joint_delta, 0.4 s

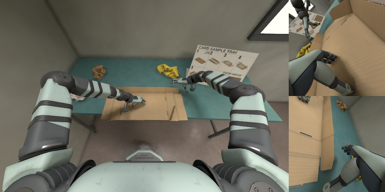R joints 94 36 49 54 17 -35 -95, 630 -279 854, 0 0 -100, 64 77 0, 81, tips 13 -31 88, 17 110 90, 3 111 91, -11 111 88. L joints 102 20 33 94 -1 -4 -82, 493 45 813, 2 -2 -100, -36 93 -3, 81, tips 13 10 102, 18 -89 104, 3 -90 105, -11 -90 102. Torso joints 744. Base. Head 0 55. Camera 124 -2 1466, 57 0 -82, 0 -100 0

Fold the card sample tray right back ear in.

R469535492545460541490500t500500500m501500500 L485497494488500494493491t495496500i500500501m501511503 B500500500
